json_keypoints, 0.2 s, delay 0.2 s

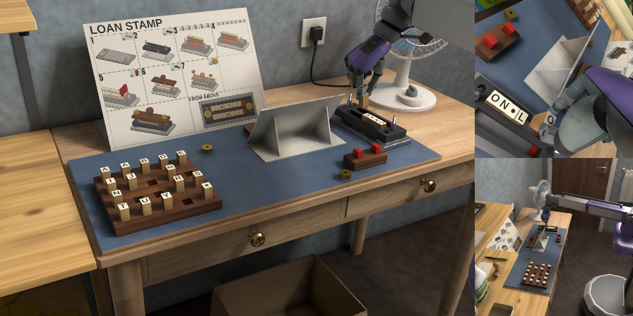R 748 -94 113, 16 -15 -98, -8 98 -17, 0, tips 16 33 122, 17 61 122, 7 32 70, -8 29 64, -17 31 56. Base. Camera -160 612 566, 80 -33 -50, -38 -93 1
{"arm": {"points": [729.0, -75.8, 229.7, 748.7, -104.2, 114.4, 747.1, -84.5, 111.0], "thumb": [16.0, 33.3, 122.3], "index": [16.6, 61.1, 122.1], "middle": [7.3, 32.2, 69.7], "ring": [-7.5, 28.8, 63.9], "little": [-16.9, 31.2, 56.4]}, "base": [0.0, 0.0, 0.000]}

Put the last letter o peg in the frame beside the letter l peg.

{"arm": {"points": [729.4, -78.3, 208.3, 749.4, -106.9, 93.0, 747.0, -87.4, 89.5], "thumb": [17.5, 47.0, 117.2], "index": [17.9, 49.2, 119.2], "middle": [7.2, 31.8, 70.4], "ring": [-7.7, 28.9, 62.4], "little": [-16.1, 30.4, 57.5]}, "base": [0.1, 0.1, 0.000]}
